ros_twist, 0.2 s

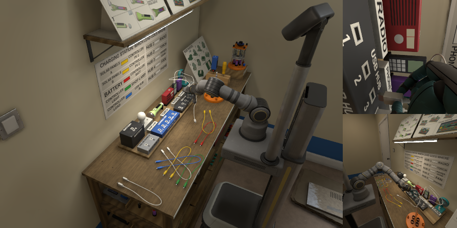R 576 -270 79, 10 -69 -72, 99 0 14, 1, tips 12 29 91, 15 46 94, 5 38 52. Base. Camera -15 1107 1002, 38 -71 -60, -88 -47 0

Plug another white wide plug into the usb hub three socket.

twist: {linear: {x: 0.003, y: -0.002, z: -0.013}, angular: {x: 0.00, y: 0.00, z: 0.00}}
gripper: {position: 0.000}
thumb: {thumb_x: 0.000, thumb_y: 0.000, thumb_z: 0.000}
index: {index_x: 0.000, index_y: 0.000, index_z: 0.000}
middle: {middle_x: 0.000, middle_y: 0.000, middle_z: 0.000}
cmd_vel: {linear: {x: 0.000, y: 0.000}, angular: {z: 0.00}}
